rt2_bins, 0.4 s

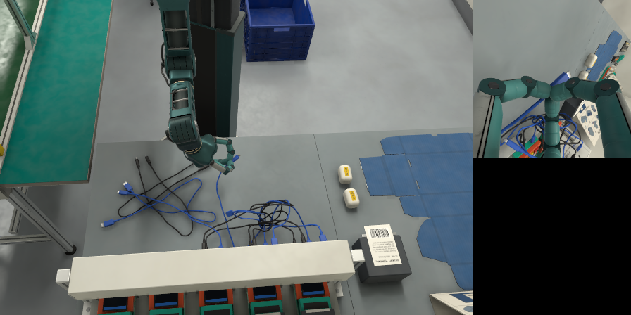R 271 243 94, -34 67 -66, -8 68 73, 1, tips 0 -10 137, 5 3 135, -9 5 137. Base. Camera 838 427 1086, -50 -15 -85, -35 94 4

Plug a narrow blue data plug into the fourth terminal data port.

0 149 111 142 138 131 72 255 128 128 128 128 128 128 128 128 128 128 128 128
